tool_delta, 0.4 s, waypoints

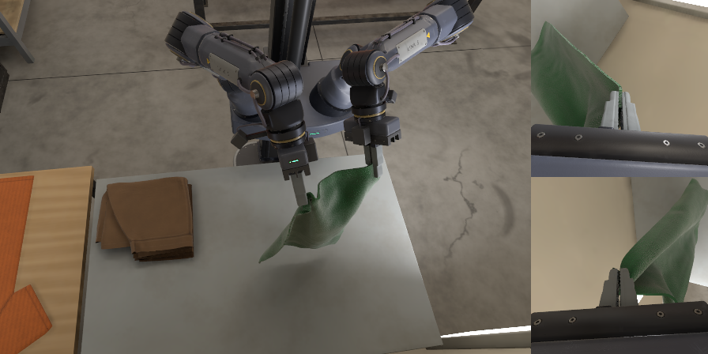R 96 633 271, 26 78 -57, -2 60 80, 3. L 273 688 363, 24 73 -64, 58 -64 -50, 3. Base. Camera 1998, 4 89 45, 100 -4 0

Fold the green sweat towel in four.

R515508505496497473498 L505510477507508519499 B500500500
